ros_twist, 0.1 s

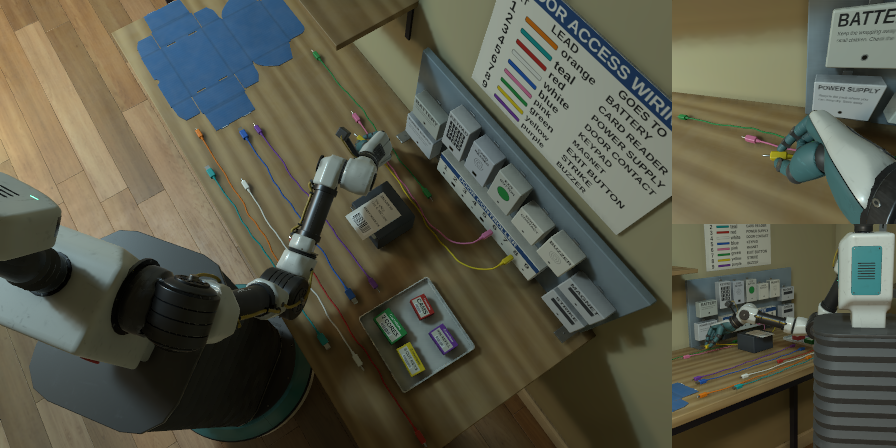R 618 -278 49, 41 53 -74, 80 -61 1, 0, tips 13 35 124, 17 57 126, 6 44 63, -10 42 57, -21 40 52. Base. Camera -32 -498 1216, 32 16 -93, 34 -94 -5

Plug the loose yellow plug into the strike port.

twist: {linear: {x: -0.098, y: -0.121, z: 0.202}, angular: {x: 0.03, y: -0.10, z: -0.47}}
gripper: {position: 0.000}
thumb: {thumb_x: 0.000, thumb_y: 0.000, thumb_z: 0.000}
index: {index_x: 0.000, index_y: 0.000, index_z: 0.000}
middle: {middle_x: 0.000, middle_y: 0.000, middle_z: 0.000}
ring: {ring_x: 0.000, ring_y: 0.000, ring_z: 0.000}
little: {little_x: -0.004, little_y: 0.010, little_z: -0.009}
cmd_vel: {linear: {x: 0.000, y: 0.000}, angular: {z: 0.00}}
